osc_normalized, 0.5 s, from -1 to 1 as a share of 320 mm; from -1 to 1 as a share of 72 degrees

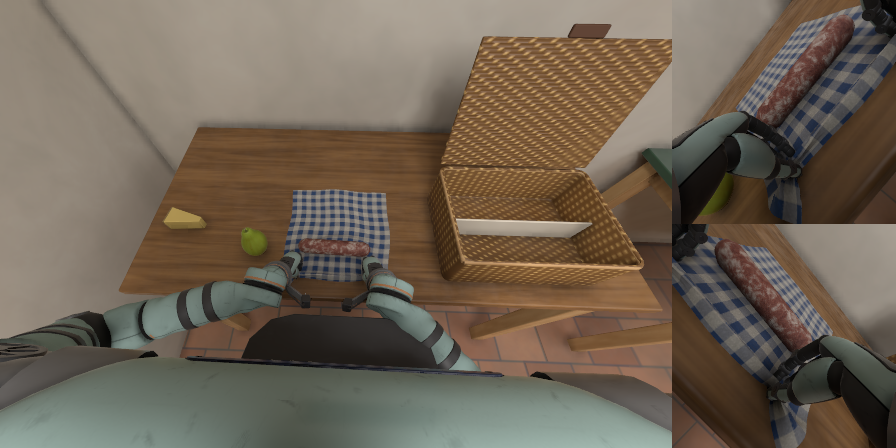R 289 -68 13, 1 0 -100, 100 8 1, 0, tips 13 34 106, 18 51 105, 3 39 106. L 293 120 13, 0 -1 -100, -99 13 0, 2, tips 13 -32 106, 17 -54 105, 3 -40 106. Base. Camera 63 4 652, 52 2 -85, 5 -100 0

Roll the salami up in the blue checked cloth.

[0.023, 0.001, 0.081, 0.000, 0.000, 0.000, 0.99, 0.004, 0.015, -0.010, 0.000, -0.008, -0.007, 0.000, -0.003, -0.007, 0.024, -0.001, 0.083, 0.000, 0.000, 0.000, 0.99, 0.003, -0.036, -0.010, 0.000, 0.021, -0.004, 0.003, 0.012, -0.003, 0.000, 0.000, 0.000]
